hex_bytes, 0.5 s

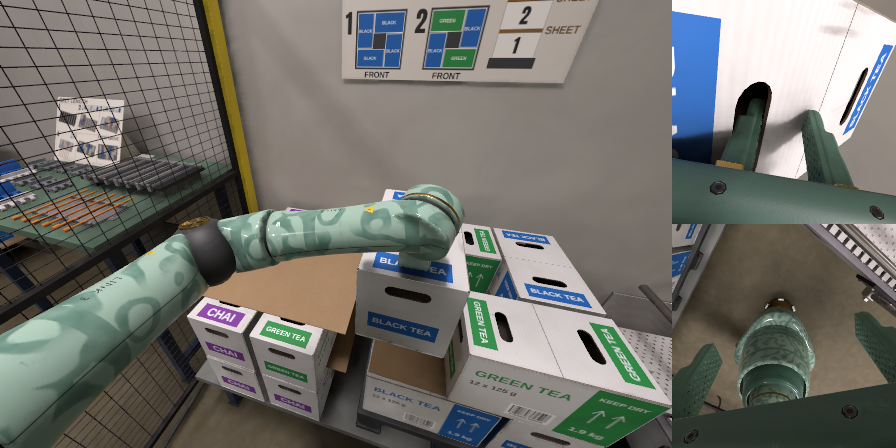R 474 255 -73, -1 100 0, 54 0 -84, 110. L 157 305 406, 24 66 71, 19 -76 63, 32. Base. Head 17 33. Camera 996, 0 55 84, 100 0 0

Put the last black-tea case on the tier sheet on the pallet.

8008008008008008000007713F2B717EE8287DBBCF800800800800800
